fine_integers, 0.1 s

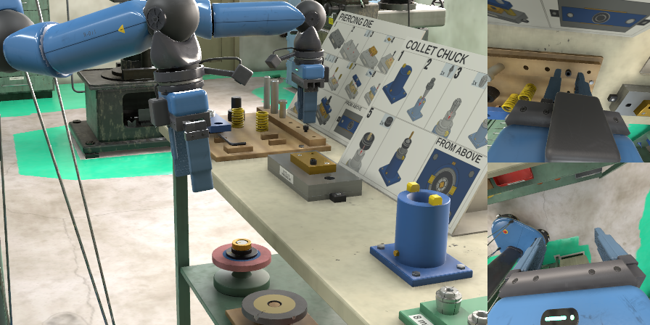R 574 -283 139, 13 -1 -99, 64 -76 9, 94. L 502 455 54, 0 0 -100, 58 -82 0, 30. Base. Camera 1061 -1270 489, -37 88 -29, 92 38 0
57395,-28338,13930,28961,10641,1788,9400,50206,45450,5392,29913,9537,27,3002,0,0,0

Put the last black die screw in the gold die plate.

57398,-28347,13911,28959,10641,1790,9400,50142,45427,5070,29927,9499,21,3002,2,-9,0
